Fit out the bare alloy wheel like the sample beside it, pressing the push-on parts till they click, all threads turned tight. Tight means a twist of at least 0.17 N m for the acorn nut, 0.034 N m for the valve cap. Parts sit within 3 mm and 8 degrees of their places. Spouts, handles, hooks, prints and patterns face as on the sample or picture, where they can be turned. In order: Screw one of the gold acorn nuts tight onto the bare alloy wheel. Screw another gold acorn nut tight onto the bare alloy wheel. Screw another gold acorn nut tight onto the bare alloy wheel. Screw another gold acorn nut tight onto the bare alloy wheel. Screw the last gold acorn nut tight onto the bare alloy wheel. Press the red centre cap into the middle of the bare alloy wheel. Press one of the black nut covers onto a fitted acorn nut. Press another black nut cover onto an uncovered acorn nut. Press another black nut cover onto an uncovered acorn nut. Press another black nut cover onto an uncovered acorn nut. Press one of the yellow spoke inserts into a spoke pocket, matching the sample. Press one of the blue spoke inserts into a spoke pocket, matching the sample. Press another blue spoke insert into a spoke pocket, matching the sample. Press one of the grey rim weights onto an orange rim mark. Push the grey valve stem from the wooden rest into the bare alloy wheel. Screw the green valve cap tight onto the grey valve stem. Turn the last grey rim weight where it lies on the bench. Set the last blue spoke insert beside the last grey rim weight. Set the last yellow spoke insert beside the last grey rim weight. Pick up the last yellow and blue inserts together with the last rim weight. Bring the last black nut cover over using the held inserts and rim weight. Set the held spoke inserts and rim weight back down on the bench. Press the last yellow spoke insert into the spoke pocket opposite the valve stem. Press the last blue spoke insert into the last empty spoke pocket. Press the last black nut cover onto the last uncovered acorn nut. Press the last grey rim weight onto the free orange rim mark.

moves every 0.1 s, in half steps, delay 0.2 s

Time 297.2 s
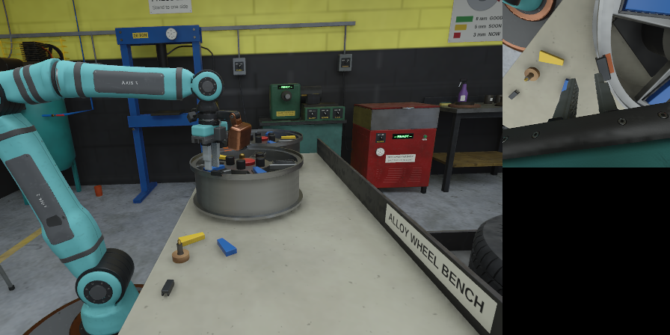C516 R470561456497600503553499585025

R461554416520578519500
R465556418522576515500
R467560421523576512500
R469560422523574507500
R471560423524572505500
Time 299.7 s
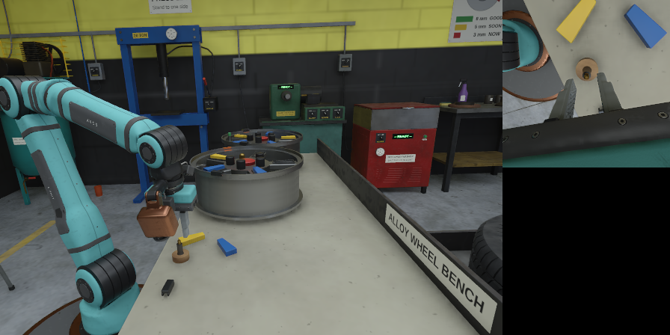C516 R453593415501600508599500489032

R500542500
R501540498
R498536499
R499528497
R499518497
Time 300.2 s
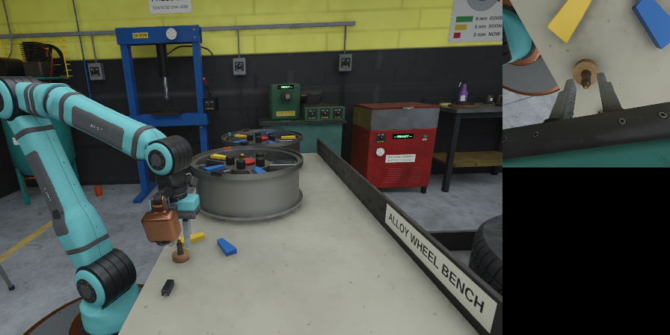C516 R453600415500600500599500489032

R499510497
R500504500
hold
R500500500500500500468
hold
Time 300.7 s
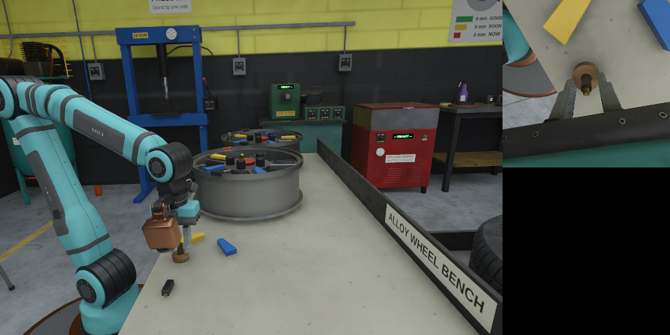C516 R453603415500600500599500489032

hold
hold
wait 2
R499480497
R500458500
R499426506500496500500
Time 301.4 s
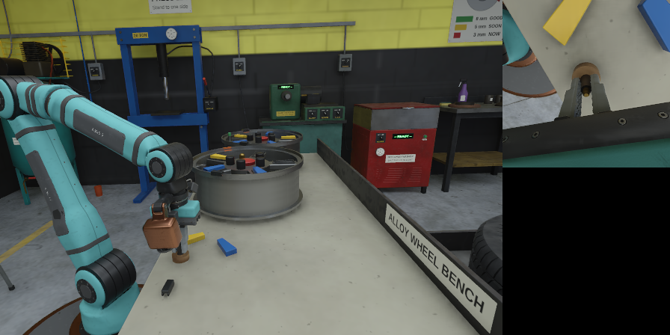C516 R453603415500600500599500489015

R500404518500490500500
R500392540500476500500
R500394563502460501500
R499410587502446501500
R500424605502436501500
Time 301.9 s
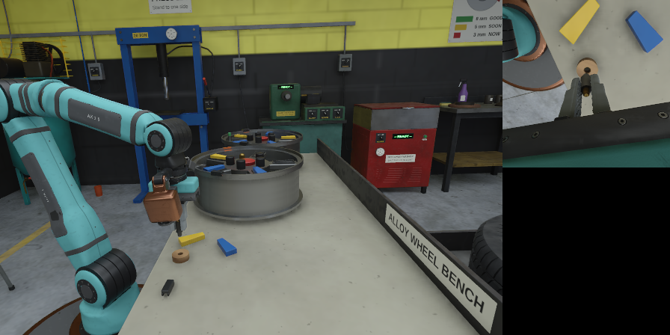C516 R453587419500600499600500497015

R500438614503434499500
R500444616503432499500
R500448616503434499500
R501448619502432501500
R501448619502432501500
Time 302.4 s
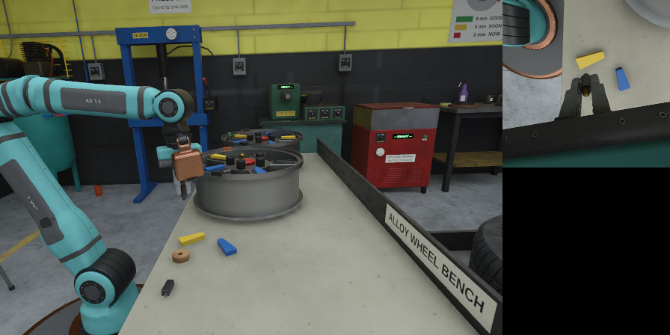C516 R453572441500600499591500541015

R502448622504432502500
R501448623504432502500
R502450626504430502500
R501454628502430501500
R501460628502430501500
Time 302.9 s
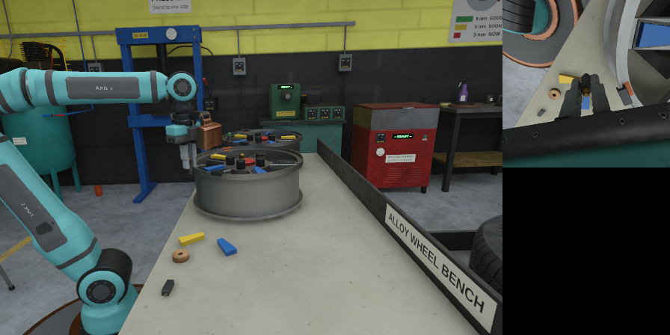C516 R453562463501600499565501576015

R502474631502434501500
R501490632504438502500
R501514628504446502500
R501536619502458501500
R501550597502470501500
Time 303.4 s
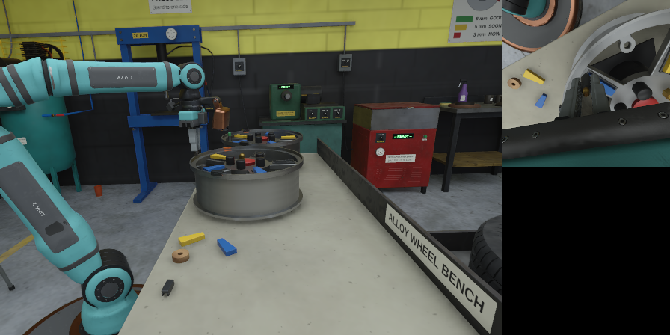C516 R454555493500600499517501598015

R499556575
R498550548502492501500
R497542528
R499526511
hold
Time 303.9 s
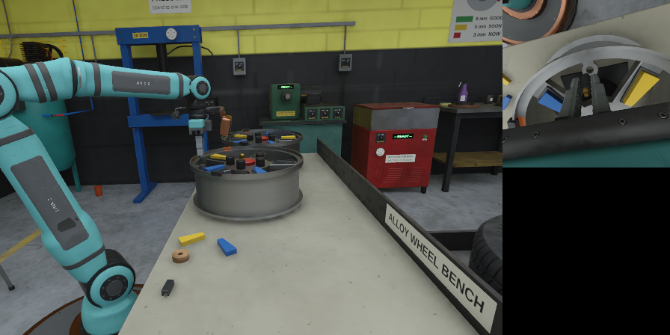C516 R454565510500600499500501600015

hold
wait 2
R500502500
R500504500
R500508500
R498508499
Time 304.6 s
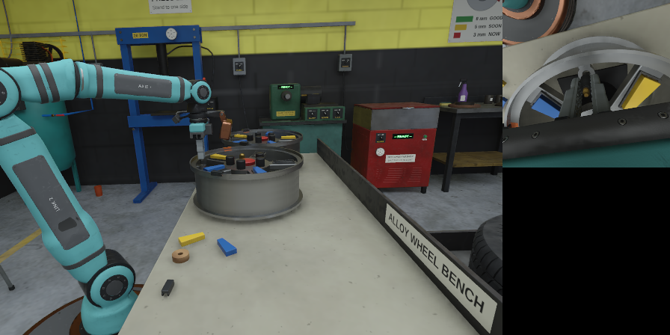C516 R454567511500600500500500600015

R499510497
R499510497
R499512497
R498512499
R498510499
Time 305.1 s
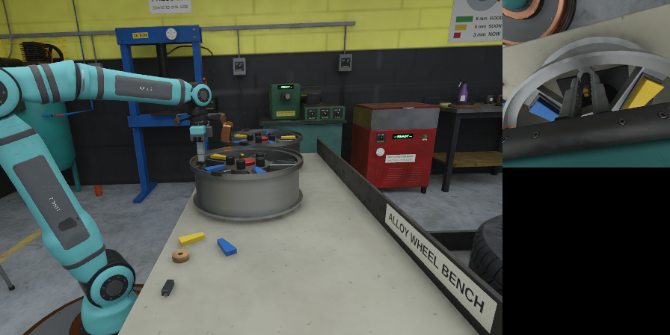C516 R454569511500600500500500600015

R498510499
hold
hold
hold
hold
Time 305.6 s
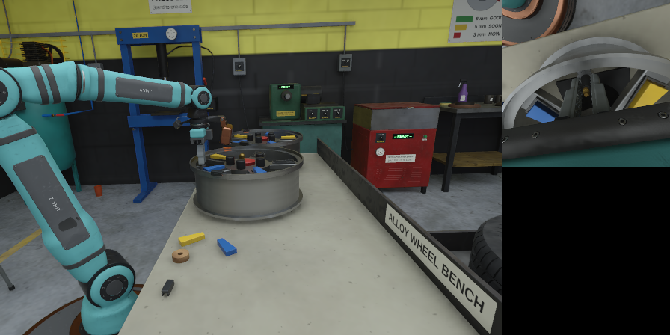C516 R454572511500600500500500600015

R498498499
R500494500
hold
hold
hold
R498498499
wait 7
R498498499500500500510
R498498499500500500509
hold
R499498497
hold
hold
R498494499
R500476500501500498500
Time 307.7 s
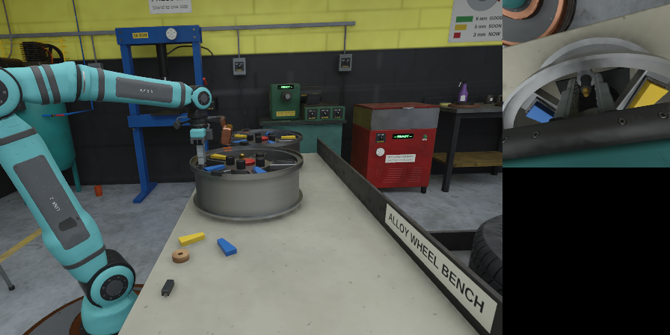C516 R454572511500600500500500600024

R499450502501498498500
R499418511501498494500
R497398523501494489500
R497404552500490478500
R499428580502484465509
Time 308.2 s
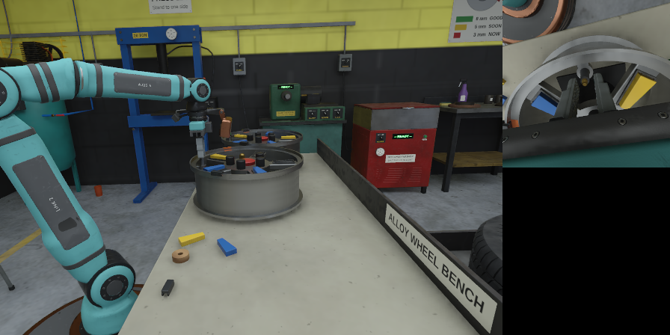C516 R454563512502600500499500600024

R499464602503480453500
R499488611507476445500
R498506613509474442500
R498518613511472441500
R499534615515474443500
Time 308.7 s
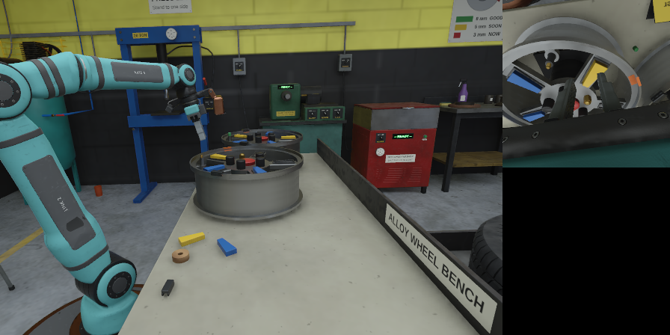C516 R454552528526597502489501599033

R497552614515478447500
R497576606513484455500
R496596594511492465500
R505612576510496476500
R514620563508498484500
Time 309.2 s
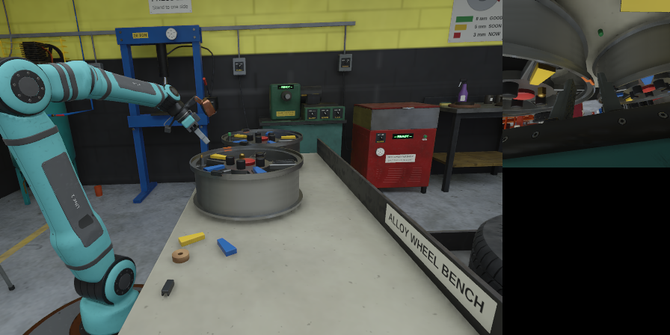C516 R454562554562577517472501596033

R531622546505494489500
R546616534504490493500
R556600523503488495500
R555580516502488496500
R547558510501490498500
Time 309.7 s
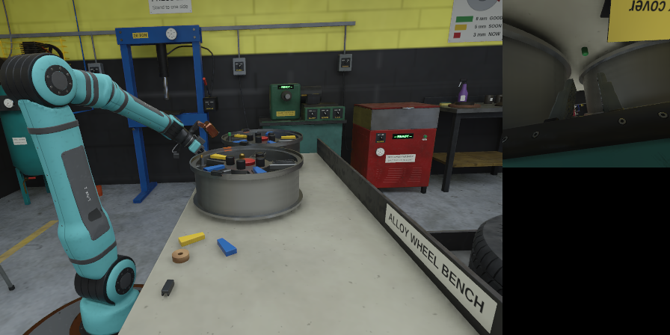C516 R459587566569569523468500595033

R535540506
R521520503
R508506502500498500500
R501500498
hold
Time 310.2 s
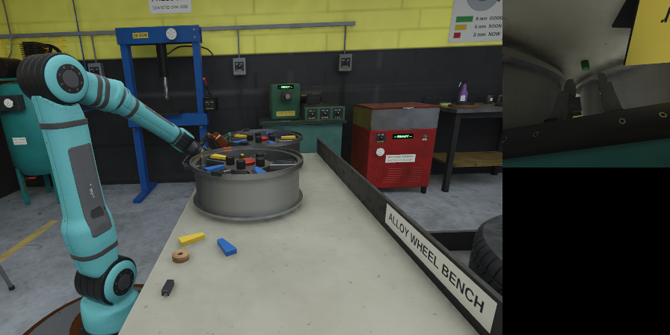C516 R467598568568568527463500593033

hold
hold
R510508503
R520518505
R527526509
R527526509
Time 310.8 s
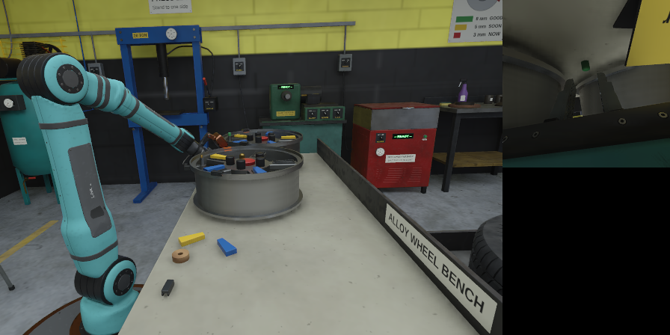C516 R468598568568568527463500593033

R524522510
R523520507
R519516507
R513514504
R507508504
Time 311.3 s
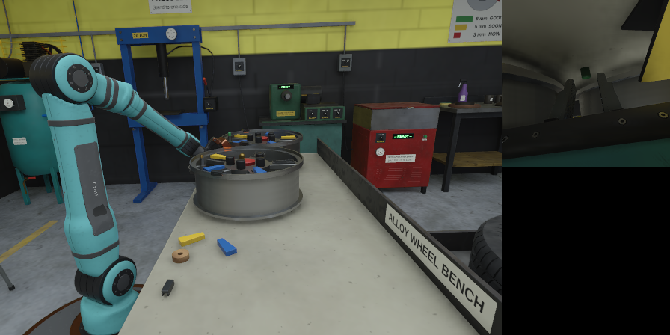C516 R473603570568568527463500593033

R504504500
hold
R501498498
hold
R500498500500500500467
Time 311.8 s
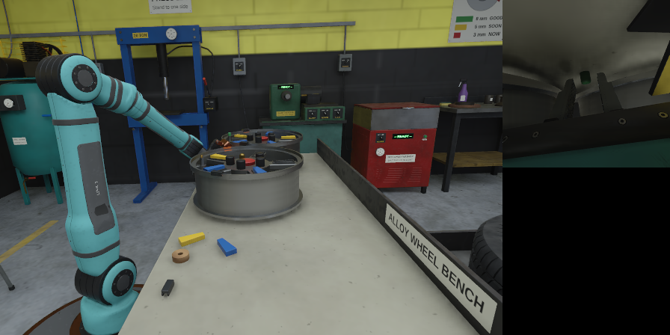C516 R475606571568568527463500593033

hold
hold
hold
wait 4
R484490492500496500500
R466484488500490500500
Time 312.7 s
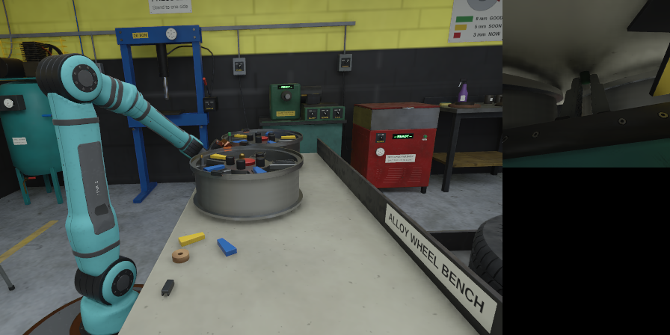C516 R475606571568568527463500593013

R444484481502476501500
R427492480502464501500
R416498476502452501500
R407500472500446500500
R405498471500446500500
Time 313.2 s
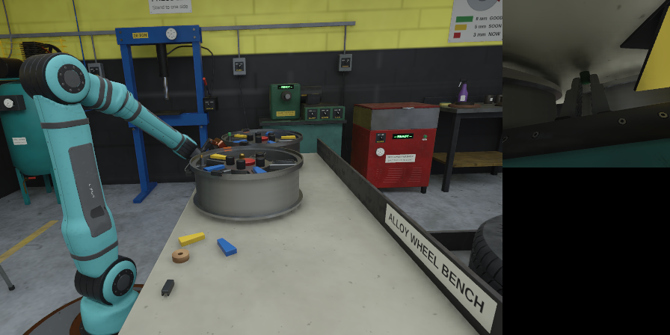C516 R466604568563568536450500587013

R411498472500450500500
R436504484502462501500
R464512496502474501512
R487512505
hold
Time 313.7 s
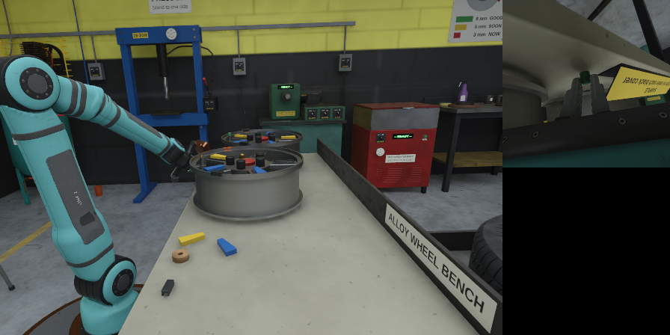C516 R449604563548568556424500565013

hold
hold
hold
R492488494494498504500
R485478490489494508500
R480472495479490514500
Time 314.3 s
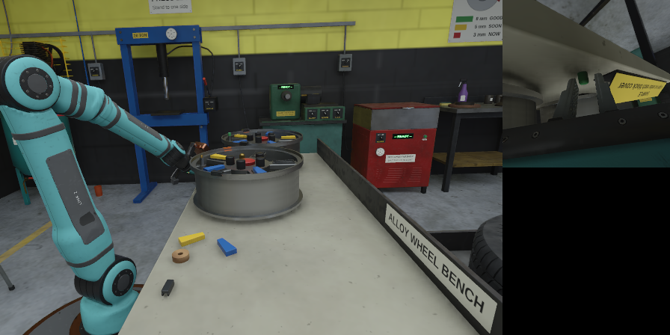C516 R448606564546568558422500562025

R480476504472486520500
R482478513466482523500
R481478515460476527500
R483474512454472529500
R488472507450466529500
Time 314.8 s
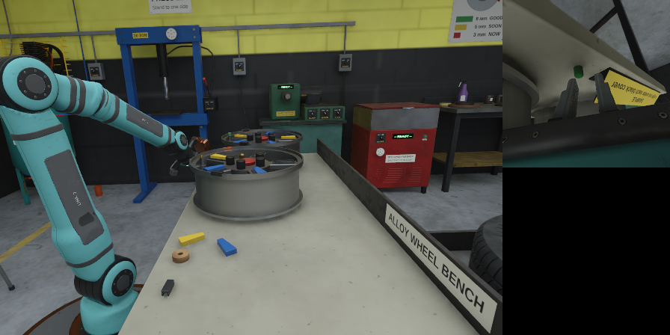C516 R445602564535580549418501557025

R497478501449462526500
R510486494452458521500
R520492487454458515507
R522496486459460511500
R521498486465466507500
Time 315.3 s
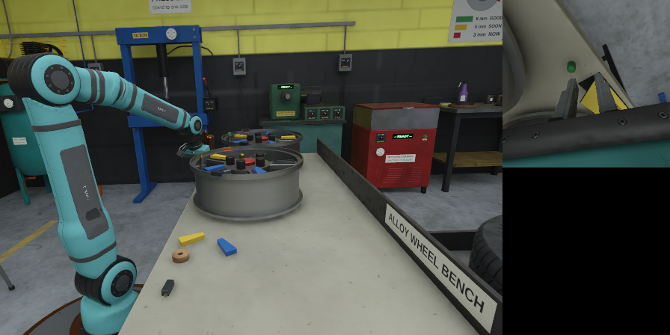C516 R444597566509597524406500535025

R514504489475474505500
R508508493483484503500
R504508496
hold
hold
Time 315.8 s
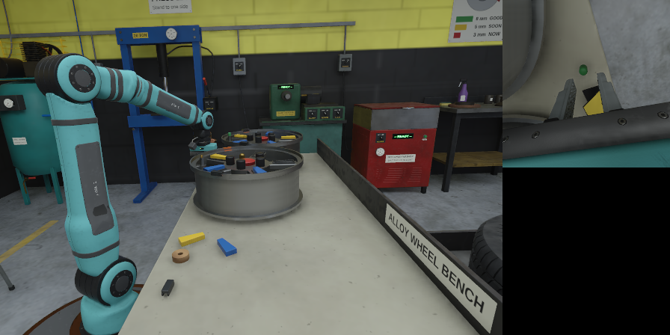C516 R447598563500600502401500512032

hold
R502514496
R504530496
R504544496
R502546496
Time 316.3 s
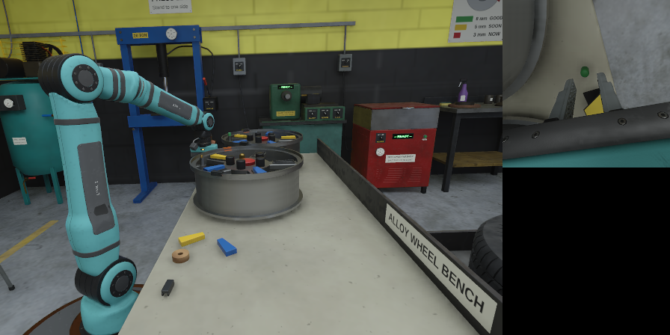C516 R448599563500600500401500511032

R501536498
R498526499
hold
R498504499
hold
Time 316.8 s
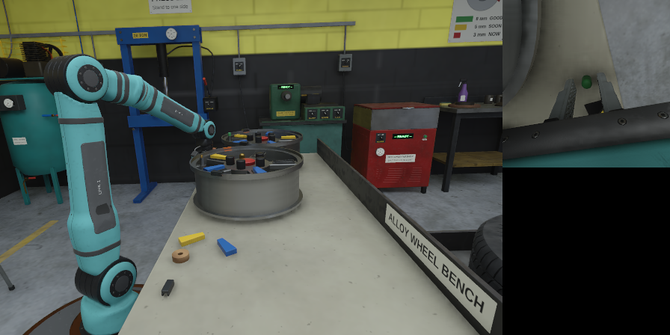C516 R448608563500600500401500511032

R501498498500500500468
hold
hold
R498498499
hold
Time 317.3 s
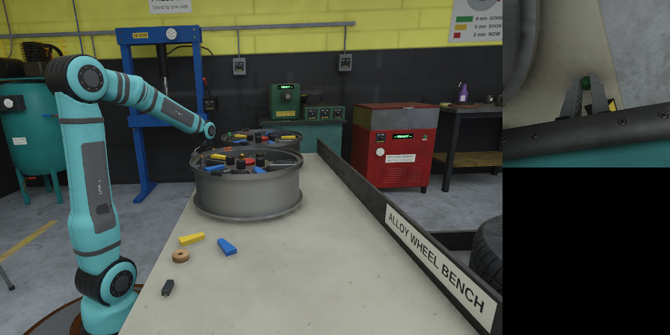C516 R448608563500600500401500511013

hold
R496478496500492500500
R494454490498482499500
R487422476496458500500
R481404462496436500500
R481390444496414500500
R485382432498404499500
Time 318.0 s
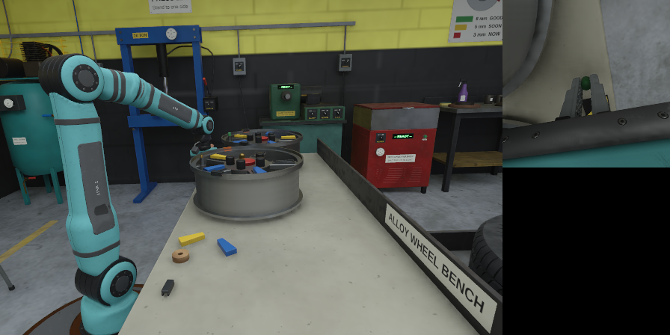C516 R447601561500600499400500497013

R487382422500400500500
R489384419501398503500
R489388414503392504500
R490394412502388505500
R499414408500384504500
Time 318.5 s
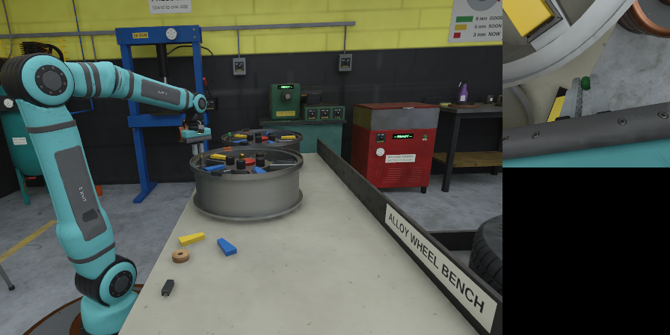C516 R444577546501600499425500433013

R511436405499384502500
R529462401499384502500
R543478396498388499500
R547484401498400499500
R547484409499416497500
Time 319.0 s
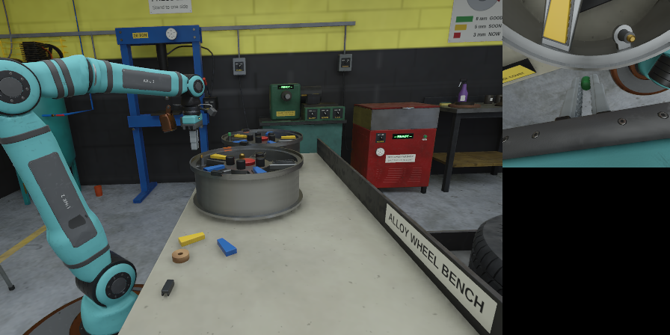C516 R445562529499600501492501400013

R536494431499440497500
R525508454499462497500
R512514477
hold
hold
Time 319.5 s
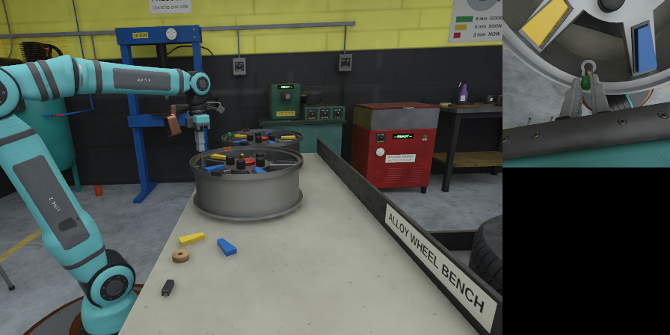C516 R454561512500600500548500413013

R499500497500500500500
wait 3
R500502500
R500506500
R498510499
R499510497
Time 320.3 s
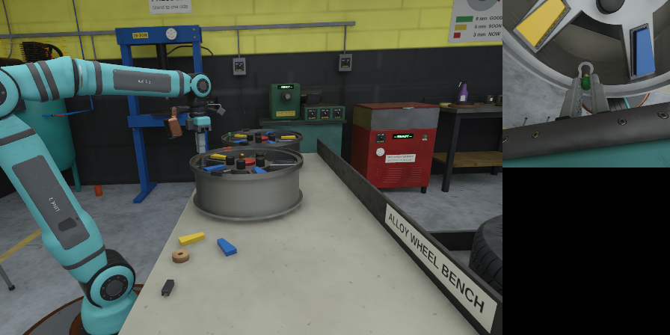C516 R454562511500600500550500413013

R499510497
R499510497
R498512499
R498512499
hold
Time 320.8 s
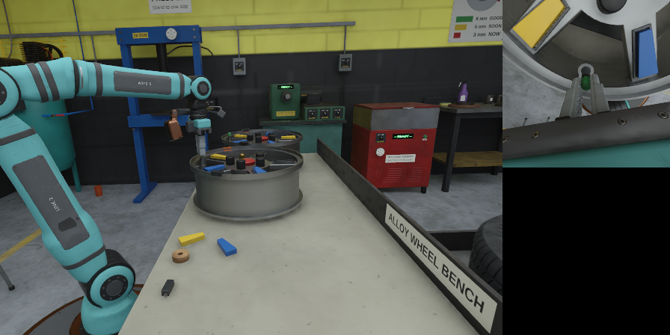C516 R454564511500600500550500413013

hold
R499502497500514500500
R498502499500534500500
R498500499500570500500
R498500499500602500500
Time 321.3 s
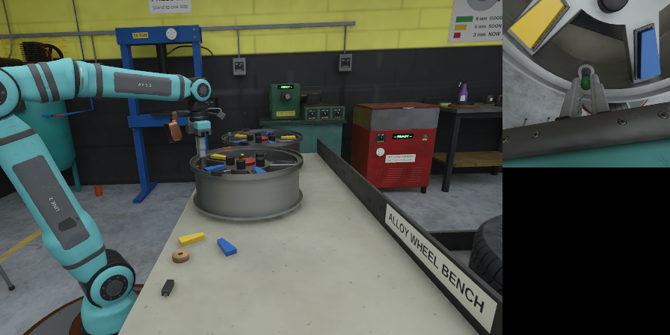C516 R454565511500600500549500413013

R499500497500626500500
R499500497500636500500
R499500497500640500500
R499500497500640500500
R499500497500638500500
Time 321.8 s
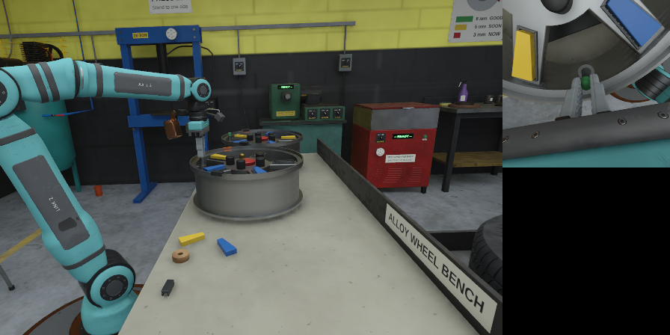C516 R454565511500600500481500402013

R499500497500638500500
R499500497500638500500
R499500497501640498500
R499500497500640500500
R499500497500638500500
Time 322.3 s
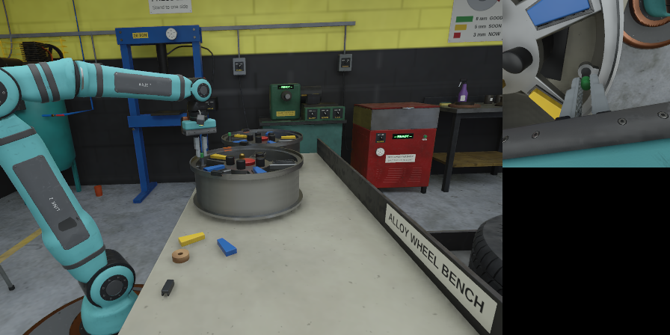C516 R454566511499600500407499463013

R499500497500638500500
R499500497498638499500
R499500497498640499500
R499500497498640499500
R499500497500638500500
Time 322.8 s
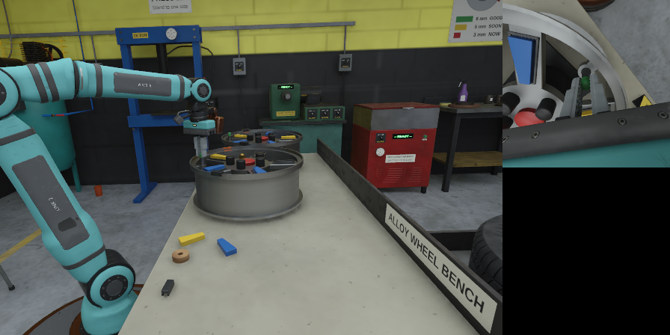C516 R454566511500600501418500558013

R498500499500638500500
R498500499500638500500
R498500499498640499500
R498500499500640500500
R499500497500638500500
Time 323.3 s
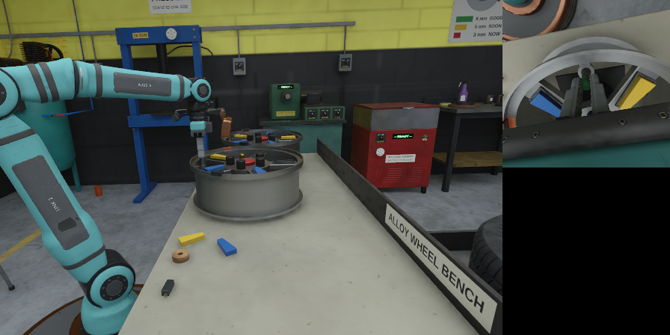C516 R454566511500600500504500600013

R499500497500638500500
R498500499500638500500
R498500499499640502500
R498500499500640500500
R498500499500638500500
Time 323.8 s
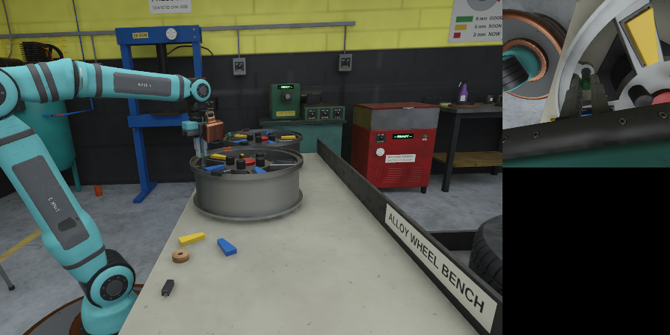C516 R454566511500600500586500551013

R498500499500632500500
R498500499502606501500
R498500499502572501511
R498500499500538500500
hold
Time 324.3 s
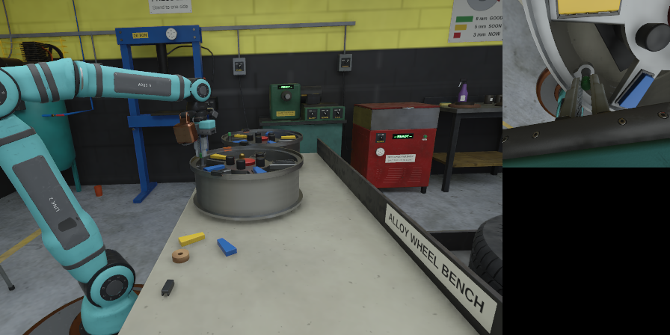C516 R454566511500600500594499465013

R499498497
R499498497
hold
hold
R498498499502456501500
R498498499502410501500
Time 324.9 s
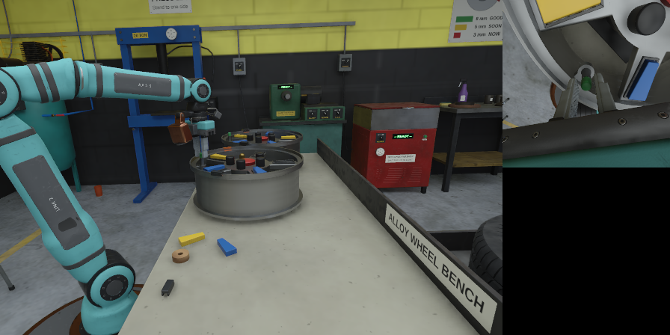C516 R454566511500600499583500444024

R499498497500374500500
R499498497500364500500
R499498497500362500500
R498498499500360500500
R500498500500360500500
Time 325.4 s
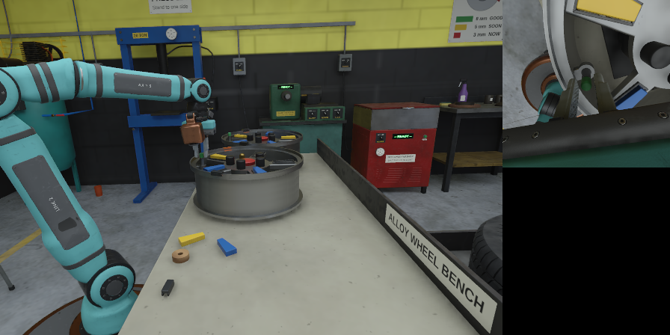C516 R454566511500600500599500490024

R500498500501360498500
R498498499501362498500
R499498497501362498500
R499498497500362500500
R499498497500360500500
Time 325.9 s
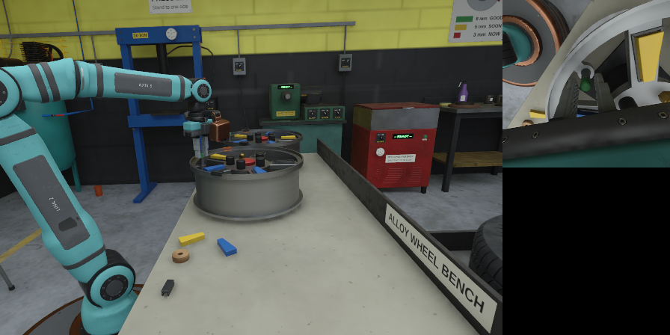C516 R454566512500600500553500585024

R498498499500360500500
R498498499502360501500
R498498499502362501500
R499498497500362500500
R499498497500362500500
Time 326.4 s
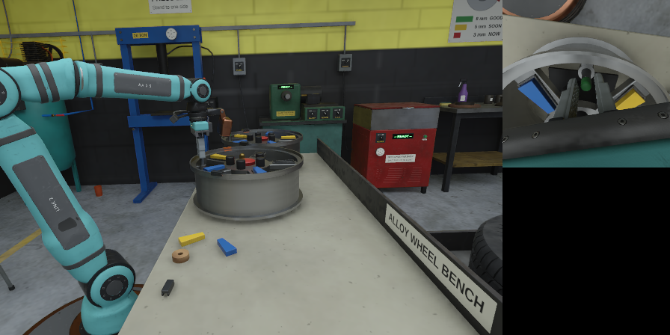C516 R454566511500600500457500590024

R499498497500362500500
R498498499500362500500
R498498499500360500500
R498498499500360500500
R501498498500360500500
